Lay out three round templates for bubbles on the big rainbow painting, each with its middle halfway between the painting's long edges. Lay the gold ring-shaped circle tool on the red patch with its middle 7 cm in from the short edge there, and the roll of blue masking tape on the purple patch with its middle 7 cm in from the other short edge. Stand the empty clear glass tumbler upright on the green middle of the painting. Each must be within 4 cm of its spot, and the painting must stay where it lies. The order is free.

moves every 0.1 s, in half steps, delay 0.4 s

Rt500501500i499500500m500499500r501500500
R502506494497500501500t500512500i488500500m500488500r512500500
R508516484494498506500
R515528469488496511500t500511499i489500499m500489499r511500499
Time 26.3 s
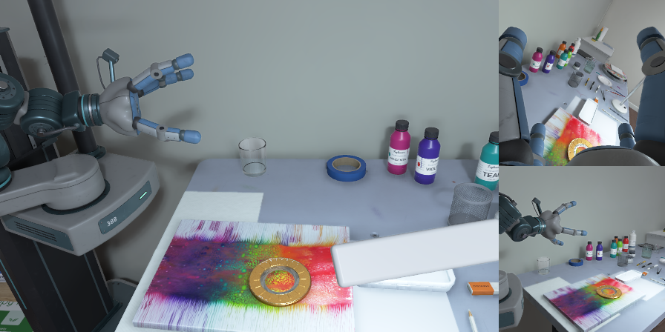C530 R464566432598507517514531406160t500407658i593500658m500593658r407500658e349518432

R520540455480494516500t500509499i491500499m500491499r509500499
R522546452474492519500t500506501i491500502m500491502r509500502
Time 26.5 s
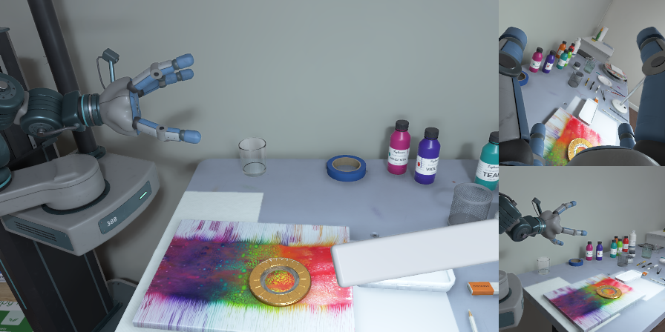C530 R464566432598507517514530406160t500408658i592500658m500592658r408500658e349518432

R522546452471490522500t500503500i496500500m500496500r504500500
R520542455471488522500t500508501i489500501m500489501r511500501
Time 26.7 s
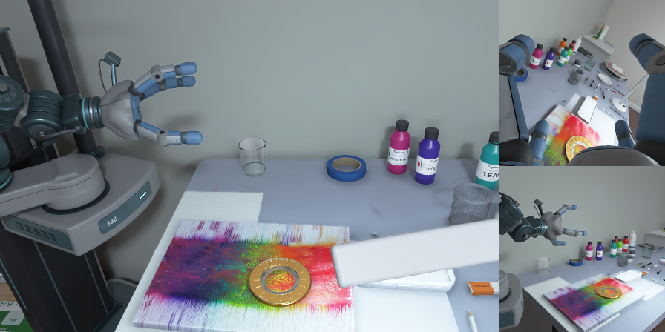C530 R465568430598510517514528405145t500418658i583500658m500583658r417500658e350518431

R518540457470486521500t500515500i479500500m500479500r521500500
R519538460471486519500t500503500i496500500m500497500r504500500
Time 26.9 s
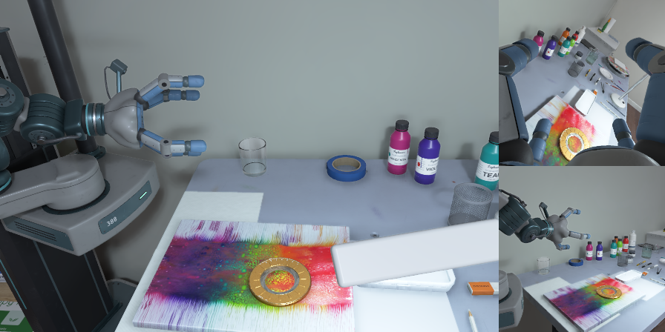C530 R468573425597517518515521403135t500424657i577500657m500577657r423500657e353518428

R518536462471486519500t500493499i509500499m500509499r491500499
R518534462471484519500
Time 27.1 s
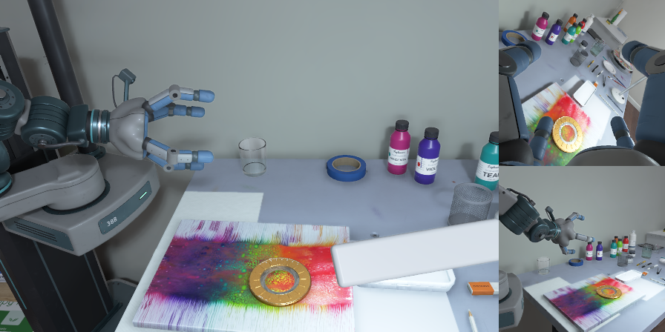C530 R470578421594527520518512402129t500425658i574500658m500574658r426500658e356519424

R519534464472482517500m500508499
R519534464473482516500
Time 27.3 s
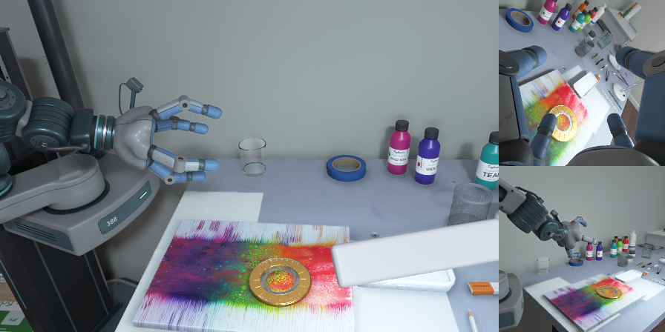C530 R472583416591536522522502403108t500435658i562500659m500562659r438500659e360519421

R517536466473480516500
R519536464473480516500
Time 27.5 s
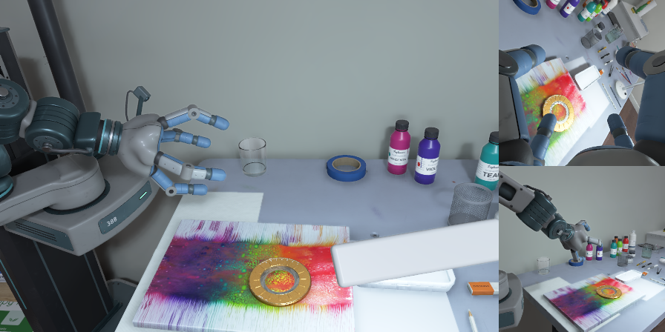C530 R473586412587544522528494404122t500429658i569500658m500570658r431500658e363519418

R520538465473478516500
R522540467474478514500
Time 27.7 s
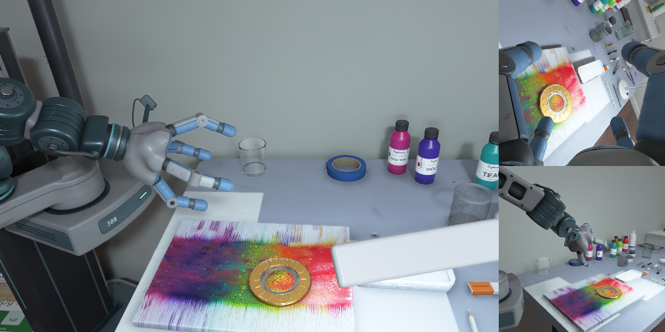C530 R475590408582552524535486407129t500426657i574500658m500574658r426500658e366520415

R522542467474476514500
R524544468473476511500
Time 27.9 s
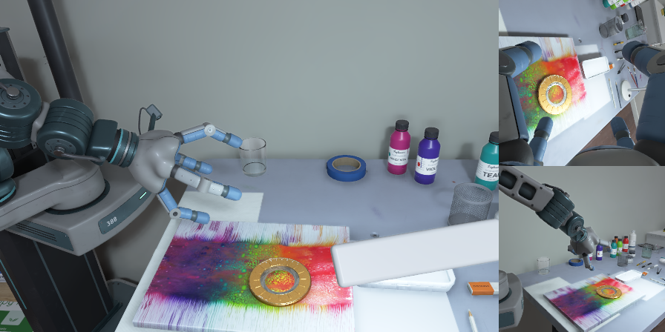C530 R477594405578558524543479412130t500426657i575500658m500574658r425500658e370521412

R524548470475474510500
R526556471476474508500e551526473
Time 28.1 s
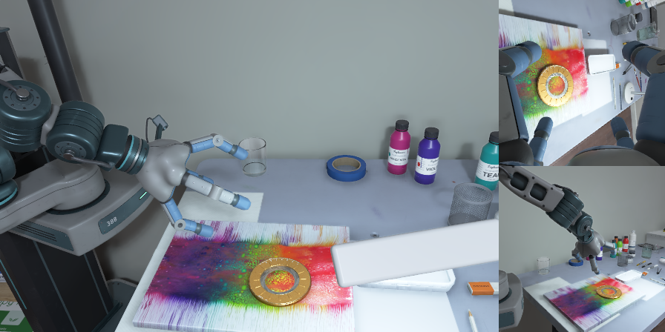C530 R479599401572565524551474418130t500426657i575500658m500574658r425500658e375522408

R531562475477472509500
R533568483478472507500
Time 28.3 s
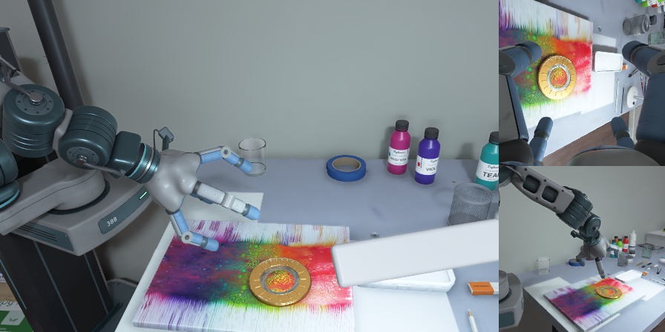C530 R481603398567570524560469426130t500426657i575500658m500575658r425500658e380523405

R536572492481474504500
R531564501486482500500
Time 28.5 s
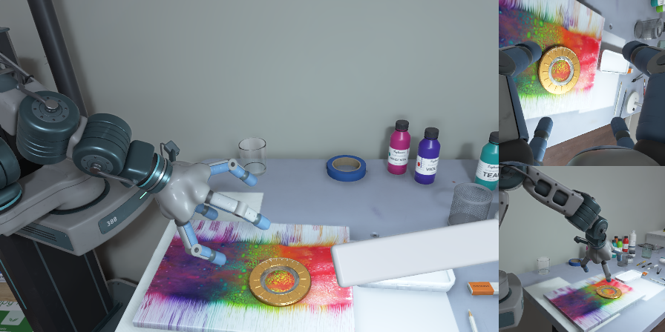C530 R484609395562575524568465435130t500426657i575500658m500575658r425500658e385525402

R523546505
R514526504498498499500
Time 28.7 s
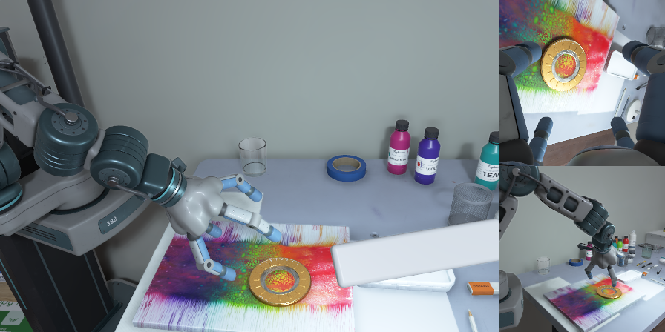C530 R487615392557578524575462446130t500426657i575500658m500575658r425500658e392528399

R505510503
hold
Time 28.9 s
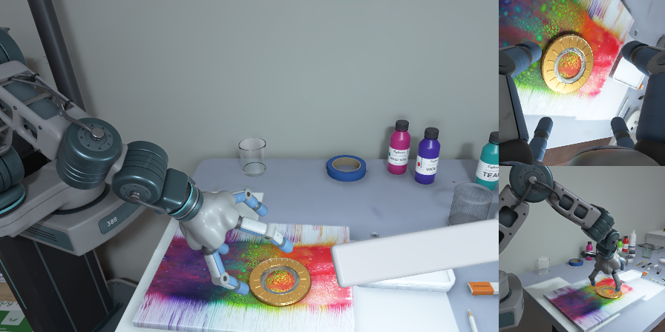C530 R490623392554581524580460456130t500426657i575500658m500575658r425500658e398531396

hold
hold
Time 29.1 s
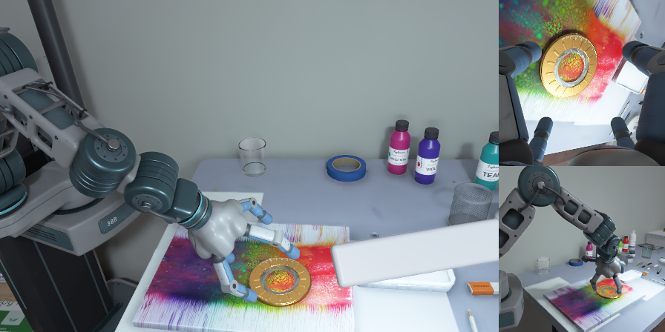C530 R493628392554581524581459458130t500426657i575500658m500575658r425500658e403534395

R506512502
R509524504499500502500
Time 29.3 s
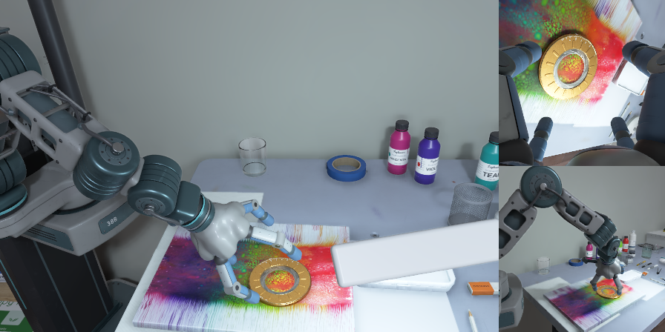C530 R493628392554581524581459458130t500426657i575500658m500575658r425500658e404534394

R516534505
R516536505498500499500
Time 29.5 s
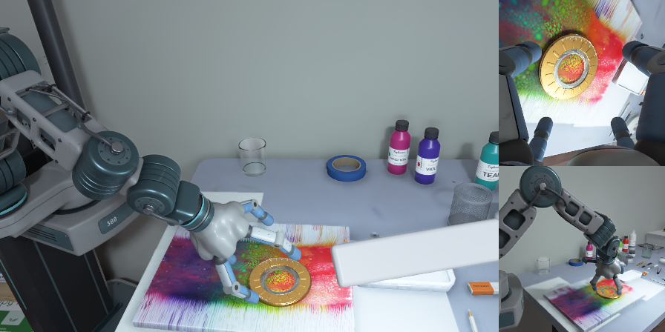C530 R493628392554581524581458458130t500426657i575500658m500575658r425500658e403534394

R513530506
R508520505
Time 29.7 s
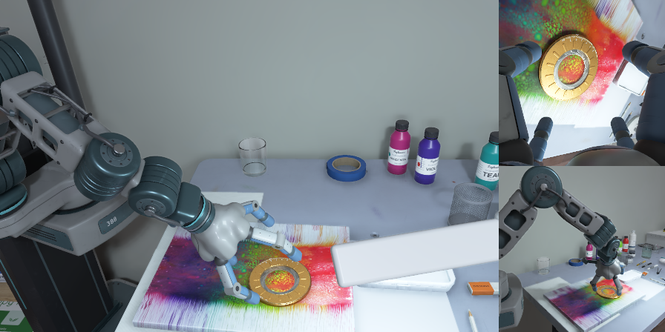C530 R493630393554581524581459458130t500426657i575500658m500575658r425500658e404535394

R508512503
R506510502
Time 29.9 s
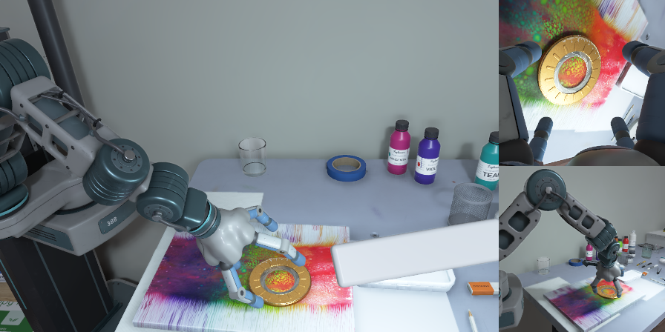C530 R495633393553581524581459458130t500426657i575500658m500575658r425500658e407536394

R502508501
Re498506503
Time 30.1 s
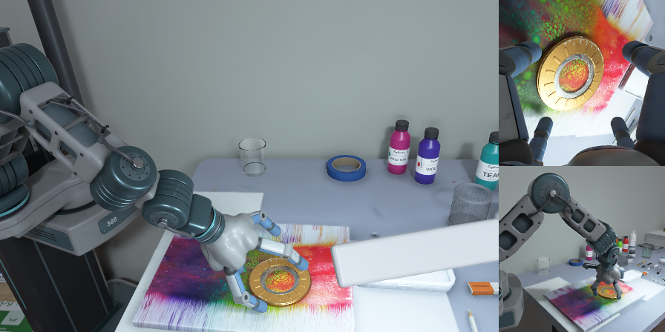C530 R496636394554581524581458459130t500426657i575500658m500575658r425500658e409538393

R500504500
hold
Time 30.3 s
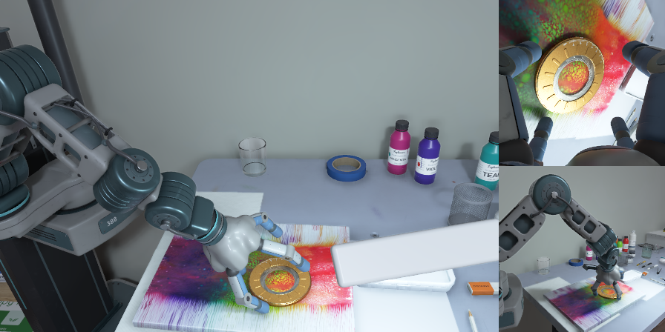C530 R497638394554581524581458459130t500426657i575500658m500575658r425500658e410539393

R500504500500500500500
R500502500
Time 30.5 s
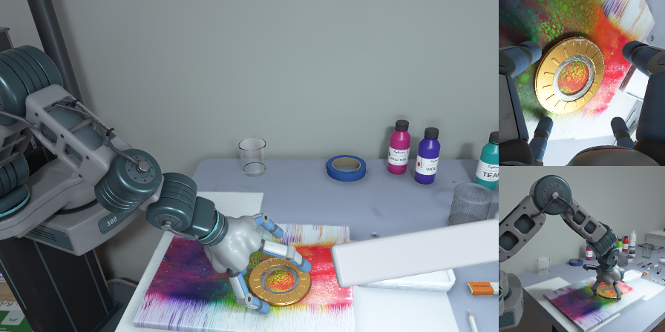C530 R497638394554581523581458459129t500426657i575500658m500575658r426500658e411539393

R500498500t500499501
R503496502
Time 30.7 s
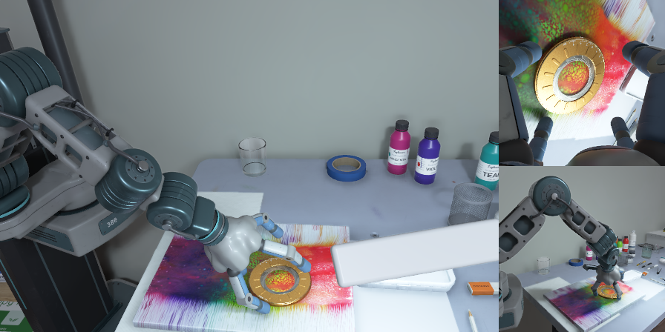C530 R497638394554581523581458459129t500426657i575500658m500575658r426500658e410539394

R513498506
R523500508
R532500509
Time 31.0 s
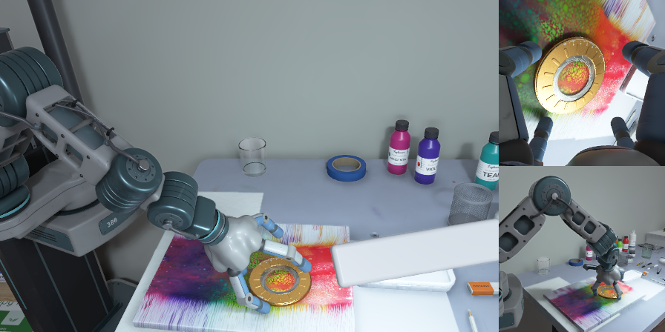C530 R497638394553581523581458459130t500426657i575500658m500575658r425500658e410539394

R538498511t500501500
R548500515t500499499i499500500m500499500r501500500
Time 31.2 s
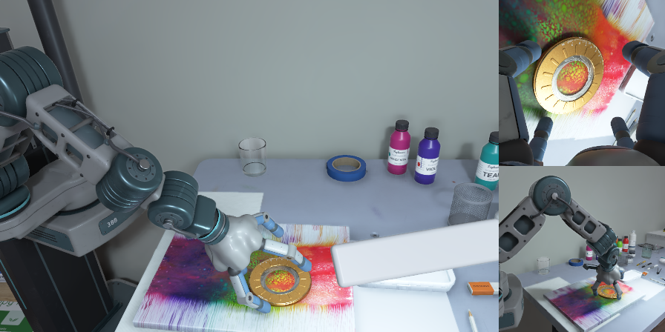C530 R498637394554581523581458459130t500425658i575500658m500575658r425500658e410539394

R552500515t500504500i492500501m500492501r508500501
R554502516t500509501i485500501m500485501r515500501
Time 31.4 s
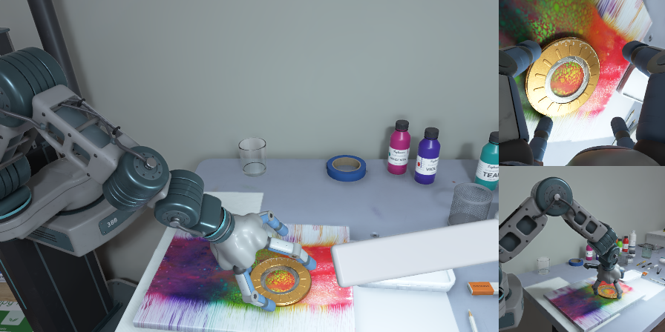C530 R501637395553581523581458459131t500425658i575500658m500575658r425500658e412540394

R549500513t500510501i486500501m500486501r515500501
R539500509t500505500i495500500m500495500r506500500
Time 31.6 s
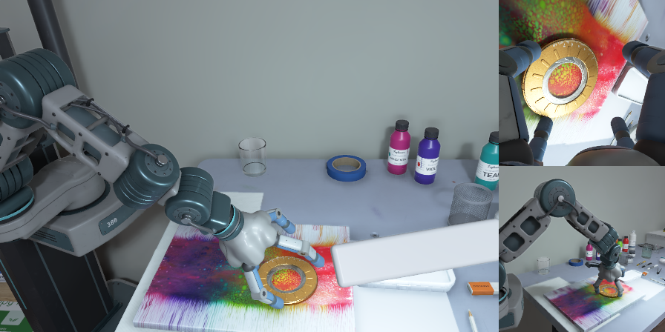C530 R505637396554581523581458459130t500425658i575500658m500575658r425500658e415541394

R526500508i499500499m500499499r502500499
R512500503t500496500i507500500m500507500r494500500
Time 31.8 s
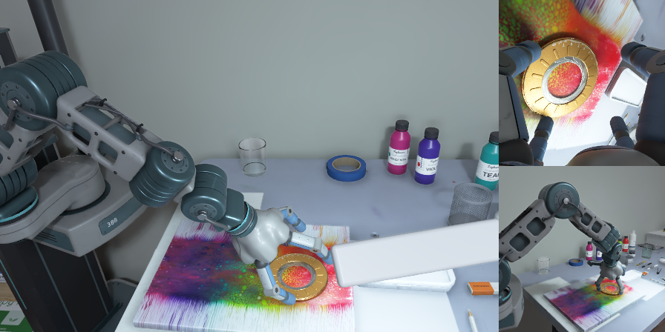C530 R511637398553581524581459459125t500426658i571500658m500571658r428500658e419542394

Rt500495500i508500500m500508500r493500500
Rt500496499i508500499m500509499r492500499
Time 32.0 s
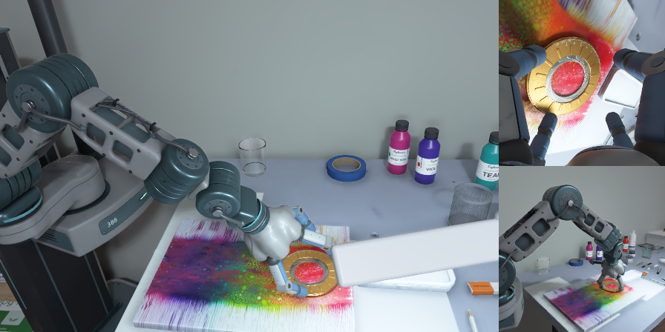C530 R516637399553581524581459459109t500433659i562500659m500561659r437500659e423543395

Rt500493499i508500499m500509499r492500499
Rt500492499i506500499m500506499r494500499
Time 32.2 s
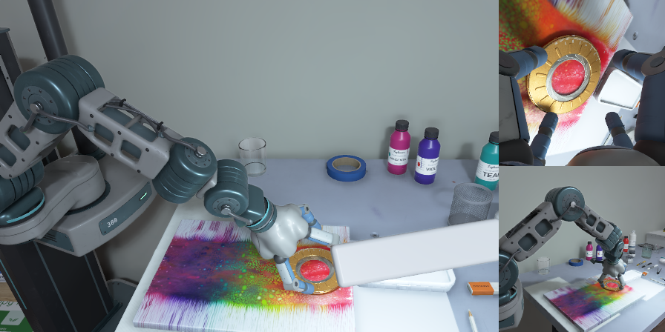C530 R518637400553581523581458459110t500433658i562500658m500562658r437500658e425544395

Rt500493499
R498494499t500485499i511500500m500511500r489500500
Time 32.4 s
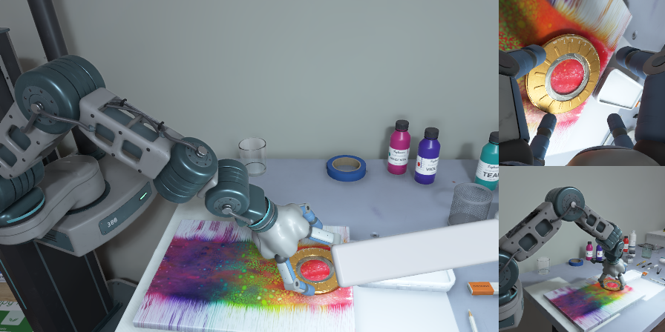C530 R518637400554581523581458459117t500431658i568500659m500567659r433500658e426544395

R497478498t500478498i520500500m500519500r480500500
R493456500497496498500t500486500m500517500
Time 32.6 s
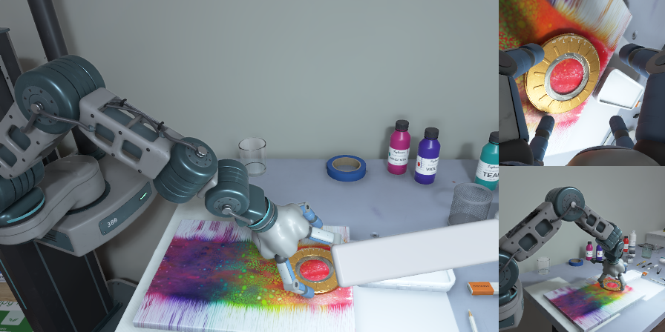C530 R518637400554581523581458459125t500428658i572500658m500572658r428500658e426544395

R491434506491488496500e466474511
R494428520484480495500
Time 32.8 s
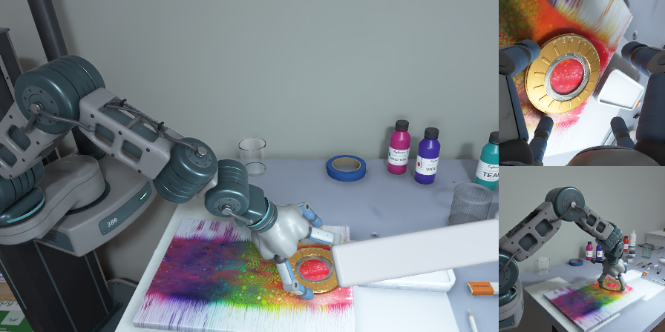C530 R518637400554581523581458459133t500423657i574500658m500574658r426500657e426544395

R503434535479476491500t500501501
R514450552478472490500
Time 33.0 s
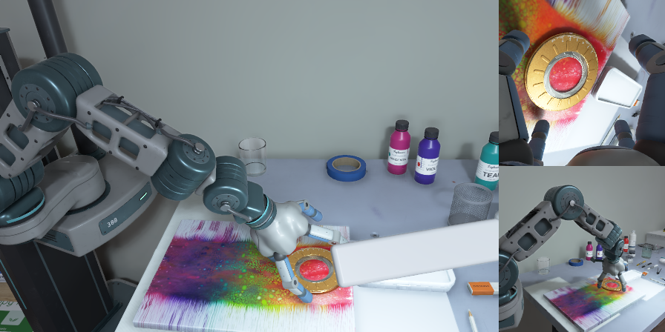C530 R517635400554581523581458459160t500407656i587500658m500587658r413500658e425543395

R519464558476472489500
R519476558476472489500
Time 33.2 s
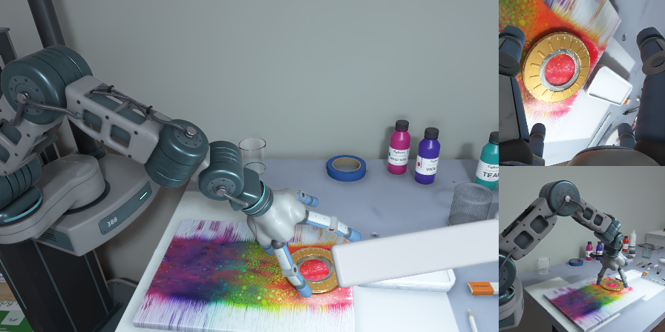C530 R516627401554581523582455465160t500405657i593500658m500593658r407500657e421540396

R519484555476472489500
R520490554475472491500
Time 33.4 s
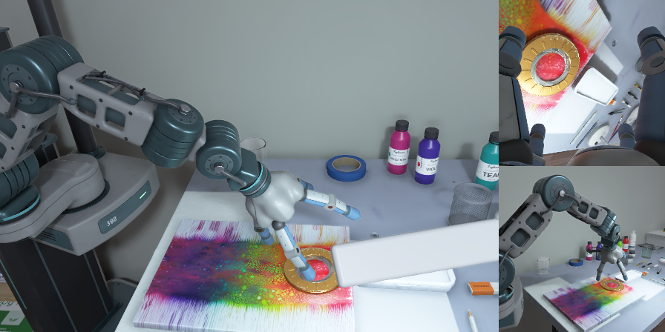C530 R517621405555581521583450477160t500406657i594500658m500593658r406500657e418537399

R520494554477474492500
R520498554477474492500
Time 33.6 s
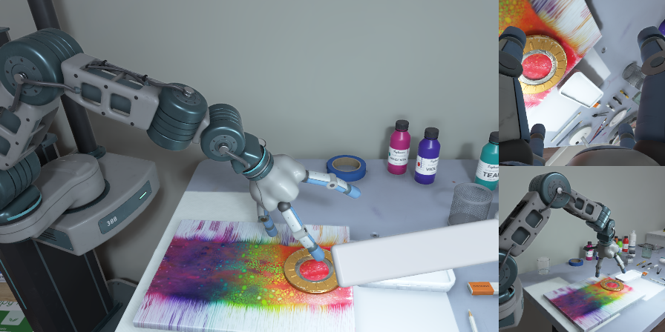C530 R519617411556581520583445490160t500406658i594500658m500593658r406500657e418535402

R518498550475474491500
R519498548474472492500
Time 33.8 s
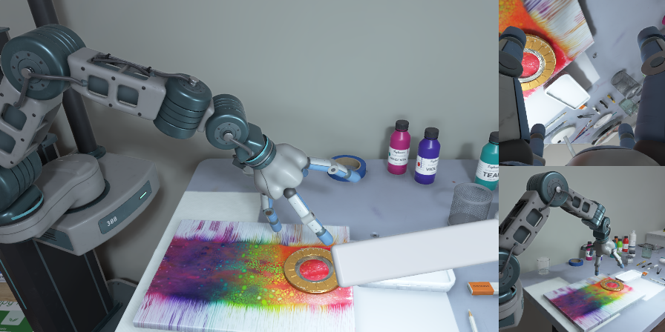C530 R521616417557580519581442504160t500406658i594500658m500593658r406500657e419534405

R519498548474472492500e516510527
R519500548476472494500
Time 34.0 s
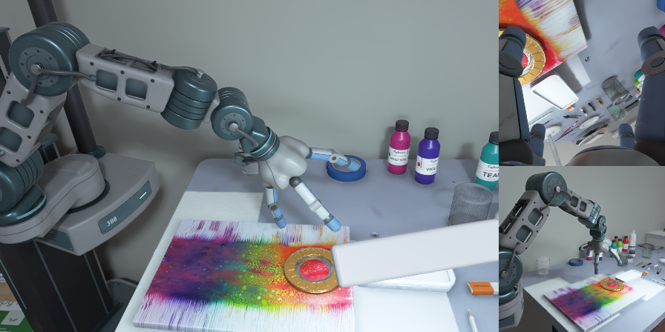C530 R523615423557580518578440517160t500406658i594500658m500593658r406500657e420534408

R515500546476474494500
R518500545476474494500
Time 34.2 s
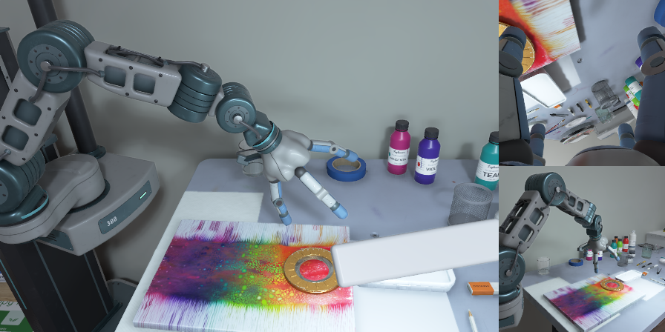C530 R525615428558580516574440530160t500406658i594500658m500593658r406500657e421534411

R518500545474474492500
R516500544474474492500
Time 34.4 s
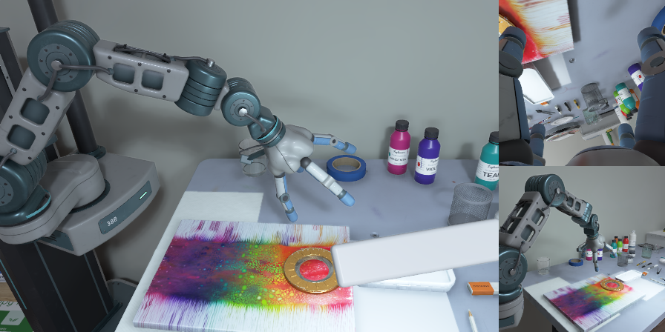C530 R527615433558580515569442543160t500406658i594500658m500593658r406500657e423535414

R516500544476474494500
R518500543474474495500
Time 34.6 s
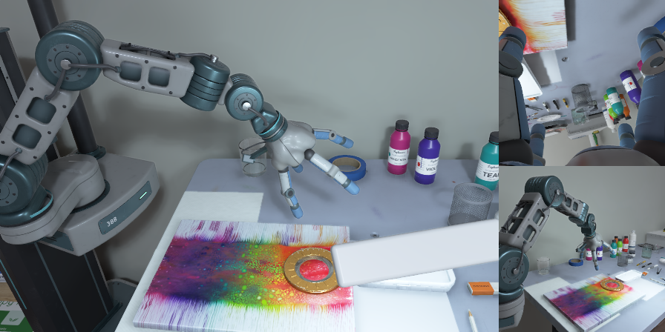C530 R529615437559580513563445555160t500406658i594500658m500593658r406500657e424535416

R518500543473472494500
R516498544473472494500
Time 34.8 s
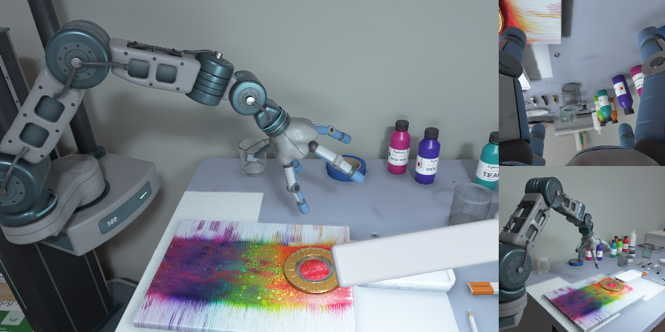C530 R531615442560579511555449566160t500406658i594500658m500593658r406500657e426536419

R516500544474474495500
R518500545473474497500
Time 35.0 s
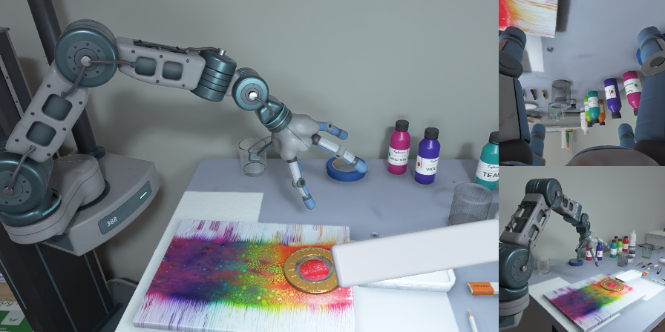C530 R533615447560579510548454575160t500406658i594500658m500593658r406500657e428536422

R518500545473474497500
R518498545473474497500e520518532
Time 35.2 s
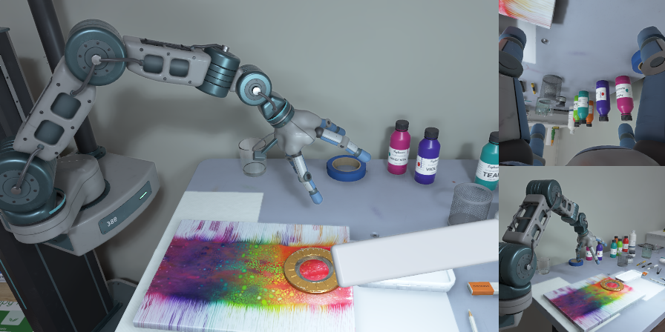C530 R534615451561579509538461584160t500406658i594500658m500593658r406500657e430537425

R517500547473474497500e521514533
R517500547473474497500e521512533
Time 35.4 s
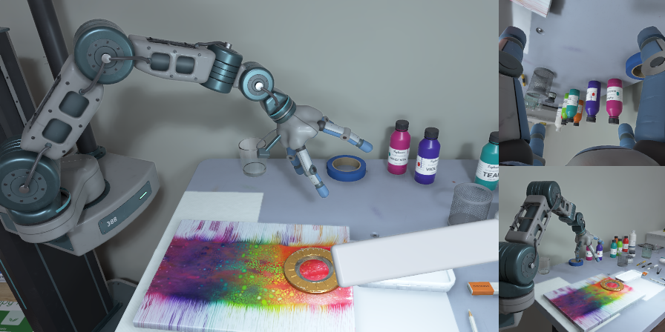C530 R536615456561579507529469590160t500406658i594500658m500593658r406500657e433537427

R519500548473474497500
R519500548473474497500
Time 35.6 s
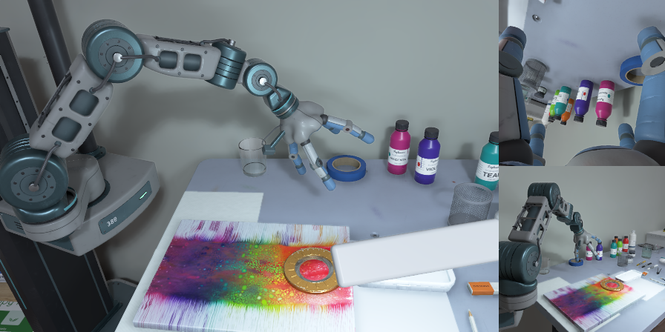C530 R538615460561579505520478596160t500406658i594500658m500593658r406500657e435538431

R519500548475474498500
R520502549474474500500
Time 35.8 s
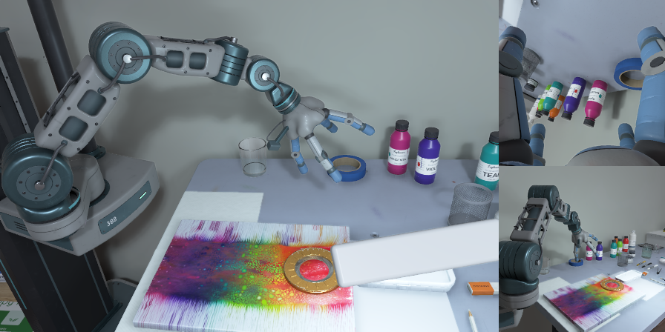C530 R540615465562578504510487599160t500406658i594500658m500593658r406500657e437540434

R521500552472474499500
R523502556472474499500
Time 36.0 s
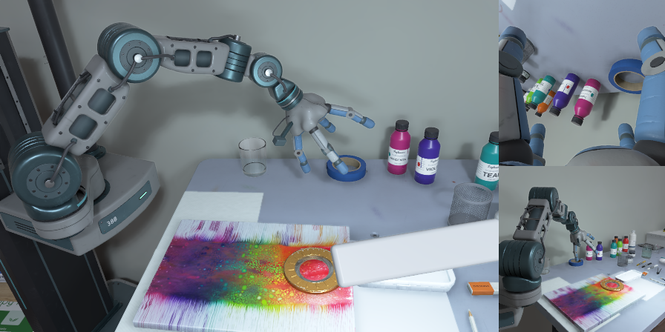C530 R542615470562578502500497600160t500406658i594500658m500593658r406500657e440541438

R525506557474474500500
R528508556474474500500
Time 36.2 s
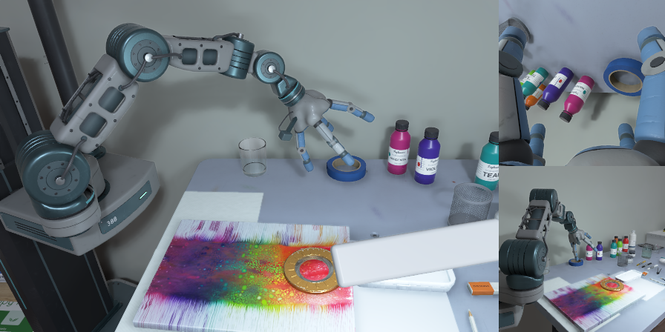C530 R544615475562578501490506599160t500406658i594500658m500593658r406500657e443543441

R531512559473474501500
R534522558473476501500e542536561
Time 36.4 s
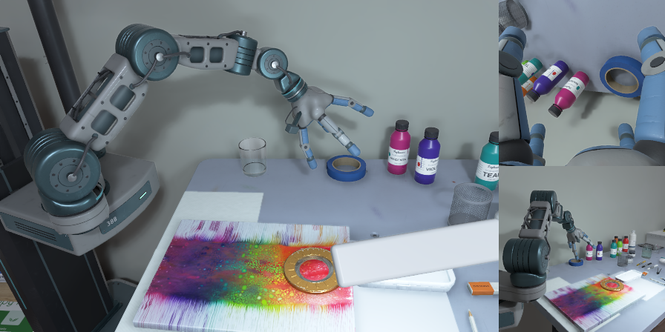C530 R546615481562578499481517597160t500406658i594500658m500593658r406500657e446544446

R540536552474476500500
R536542536481480500500
